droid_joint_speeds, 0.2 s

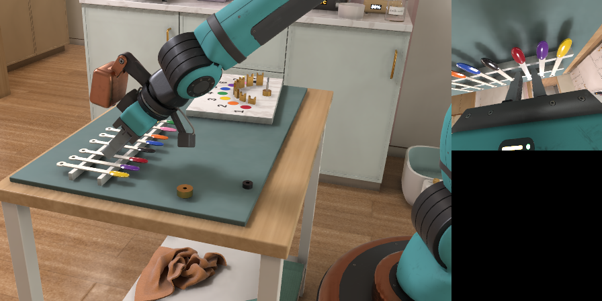R joints -20 0 128 -44 17 56, 687 175 761, 65 2 -76, -3 100 -1, 19. Camera 254 881 1138, 27 -87 -42, -95 -31 4

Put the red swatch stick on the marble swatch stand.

[0.00, 0.00, 0.00, 0.08, 0.00, -0.07, 0.82]
